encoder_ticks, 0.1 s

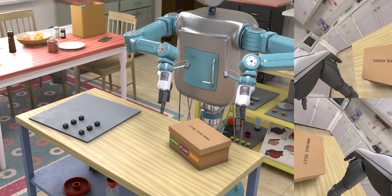R joints 90 3 -84 84 52 -73 56, 524 105 190, 0 -1 -100, 88 47 0, 72, tips 15 -12 123, 16 105 124, 7 44 74. L joints 99 85 -95 130 51 -77 78, 438 401 190, 0 0 -100, -88 -48 0, 72, tips 15 12 123, 15 -106 124, 6 -43 74. Torso joints 304. Base. Camera 1634 1036 854, -67 -62 -40, -68 73 1
3072,2080,1091,3008,2639,1218,2683,72,15,-12,123,16,105,124,7,44,74,3170,3017,965,3523,2631,1168,2938,72,15,12,123,15,-106,124,6,-43,74,304,0,0,2048

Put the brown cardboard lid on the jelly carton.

done
